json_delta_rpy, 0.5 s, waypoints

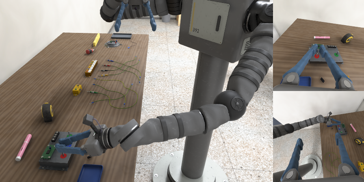R 421 -89 387, 47 62 -63, 78 -62 -2, 124. L 799 -3 76, 63 -70 -34, -75 -67 -1, 7. Camera 926 574 621, -52 -67 -53, -79 61 0

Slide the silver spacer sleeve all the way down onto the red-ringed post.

{"right": {"position": {"x": 0.0, "y": 0.0, "z": 0.1}}, "left": {"position": {"x": 0.0, "y": 0.0, "z": -4.1}, "rotation": {"roll": -0.3, "pitch": 0.1, "yaw": 0.2}, "grip": 0.05}}
